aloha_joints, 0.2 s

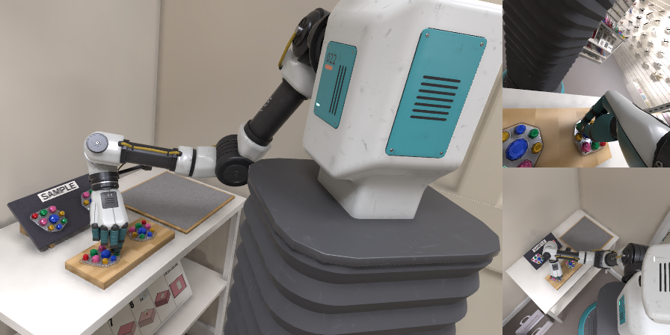R joints 15 21 81 57 -106 -102, 382 -283 48, 0 1 -100, -27 96 0, 0, tips 14 42 124, 17 52 126, 6 44 68, -10 41 60, -21 40 55. Torso joints 454. Base. Camera 316 467 591, -27 -88 -38, -96 23 15
[0.262, 0.366, 1.407, 0.993, -1.853, -1.773, 0.00, 0.014, 0.042, 0.124, 0.017, 0.052, 0.126, 0.006, 0.044, 0.068, -0.010, 0.041, 0.060, -0.021, 0.040, 0.055, 0.454, 0.000, 0.000, 0.000]

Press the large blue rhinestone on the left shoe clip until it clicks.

[0.260, 0.371, 1.429, 1.002, -1.863, -1.756, 0.00, 0.016, 0.056, 0.120, 0.019, 0.039, 0.121, 0.006, 0.044, 0.065, -0.010, 0.042, 0.057, -0.020, 0.041, 0.054, 0.454, 0.000, 0.000, 0.000]
